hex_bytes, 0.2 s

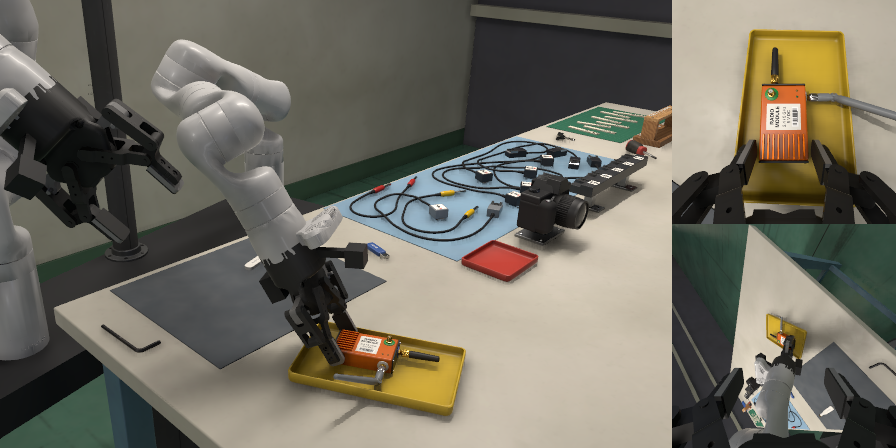R -194 261 625, 69 72 4, -72 68 15, 85. L 14 492 737, 49 86 -13, -27 1 -96, 60. Camera 520, 1 41 91, 100 -2 0

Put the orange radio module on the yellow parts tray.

8008008008008008000128467F67768008008004B3
